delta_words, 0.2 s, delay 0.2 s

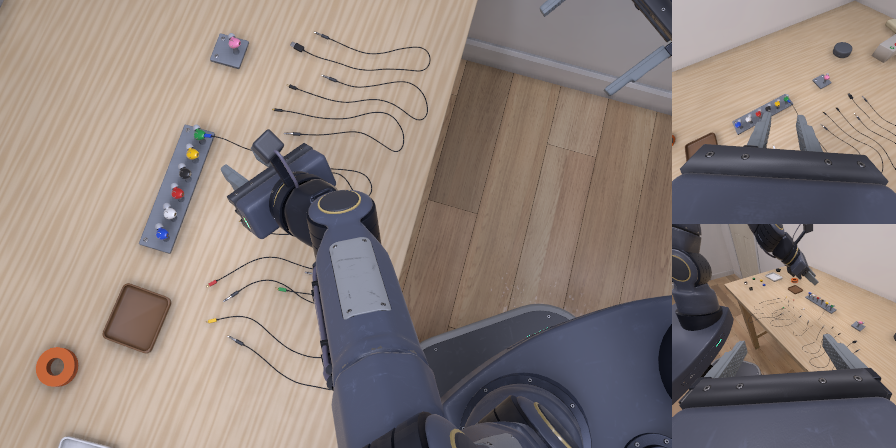R 288 695 394, -74 45 -49, -59 -10 80, 110. L -112 779 277, -54 63 55, 77 12 63, 36. Camera 966, 0 97 25, 100 0 0

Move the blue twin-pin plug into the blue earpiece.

R right 0 tipaway 0 L left 8 down 39 away 53 tipaway 2 ccw 15 tipleft 2 close 6
